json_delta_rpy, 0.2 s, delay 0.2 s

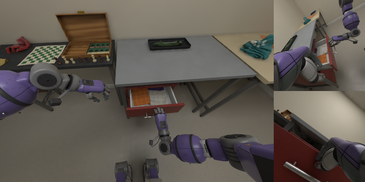R 410 -159 651, 82 0 -57, 57 0 82, 4, tips 15 37 124, 21 57 125, 4 56 125, -12 57 122. L 415 150 863, 0 0 -100, -34 94 0, 21, tips 15 -29 124, 21 -65 125, 4 -64 125, -13 -65 122. Base. Head -5 55. Camera 171 -6 1260, 57 -5 -82, -9 -100 0

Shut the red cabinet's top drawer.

{"right": {"position": {"x": 8.8, "y": 0.3, "z": 0.1}, "grip": 0.06}}
